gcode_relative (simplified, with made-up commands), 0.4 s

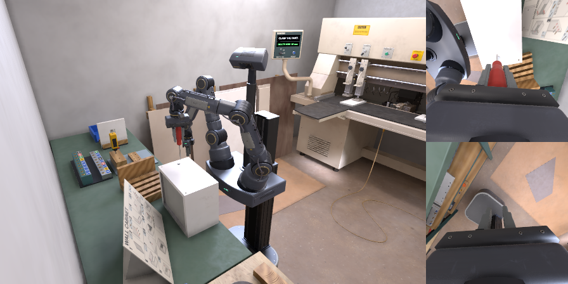R 153 -419 80, -1 1 -100, -70 -71 0, 24. L 408 -33 409, -1 1 -100, 96 -29 -1, 27. Base. Camera 921 1025 946, -51 -75 -43, -83 56 -1

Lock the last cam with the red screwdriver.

T1 G91 G1 X-0.4 Y-0.6 Z0.3
T2 G91 G1 X-1.0 Y-13.5 Z-1.6 A0.1 B-0.3 C12.9 S0.0
